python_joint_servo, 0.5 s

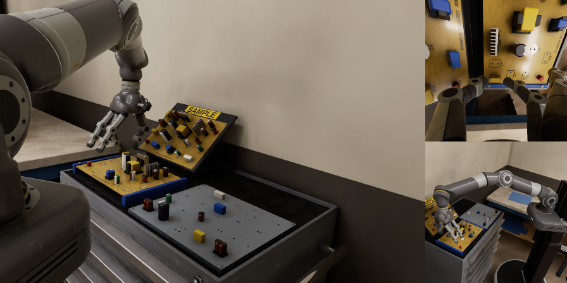R joints -6 67 27 44 -49 90 -154, 770 210 71, -6 4 -100, -87 49 7, 31, tips 0 -28 175, 30 110 168, 0 26 178, -30 112 167. Torso joints 899. Base. Camera -177 -329 378, 93 25 -26, 27 -96 5
arm.servo_j([-0.099, 1.176, 0.466, 0.763, -0.850, 1.562, -2.681])
arm.gripper.move(0.031)
arm.move_thumb(0.000, -0.028, 0.175)
arm.move_index(0.030, 0.110, 0.168)
arm.move_middle(0.000, 0.026, 0.178)
arm.move_ring(-0.030, 0.112, 0.167)
torso.move(0.899)
base.move(0.000, 0.000, 0.000)

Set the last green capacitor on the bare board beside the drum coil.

arm.servo_j([0.127, 0.898, 0.522, 1.300, -0.757, 1.299, -2.571])
arm.move_index(0.030, 0.124, 0.158)
arm.move_ring(-0.030, 0.124, 0.157)
